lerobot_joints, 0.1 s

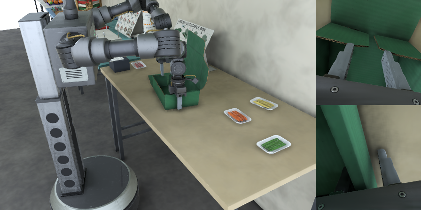R joints 99 20 -116 100 -66 4 -18, 516 -167 838, 0 0 -100, 11 -99 0, 30. L joints 108 10 -115 101 -66 14 97, 504 87 910, 0 0 -100, 99 13 0, 45. Torso joints 688. Base. Camera 270 -1343 1517, 11 86 -49, 99 -14 -3
{"right_j1.pos": 98.7, "right_j2.pos": 20.5, "right_j3.pos": -116.0, "right_j4.pos": 100.0, "right_j5.pos": -66.0, "right_j6.pos": 4.1, "right_j7.pos": -17.6, "right_grip.pos": 27, "left_j1.pos": 108.3, "left_j2.pos": 9.8, "left_j3.pos": -115.1, "left_j4.pos": 100.8, "left_j5.pos": -65.5, "left_j6.pos": 13.6, "left_j7.pos": 97.4, "left_grip.pos": 41, "t1.pos": 688.0, "forward.pos": 0.0, "left.pos": 0.0, "turn_left.pos": 0.0}

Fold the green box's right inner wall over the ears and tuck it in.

{"right_j1.pos": 101.4, "right_j2.pos": 20.8, "right_j3.pos": -114.9, "right_j4.pos": 101.1, "right_j5.pos": -67.6, "right_j6.pos": 6.5, "right_j7.pos": -16.9, "right_grip.pos": 27, "left_j1.pos": 107.6, "left_j2.pos": 9.8, "left_j3.pos": -115.5, "left_j4.pos": 100.6, "left_j5.pos": -65.2, "left_j6.pos": 13.1, "left_j7.pos": 97.2, "left_grip.pos": 42, "t1.pos": 687.8, "forward.pos": 0.1, "left.pos": 0.0, "turn_left.pos": 0.0}
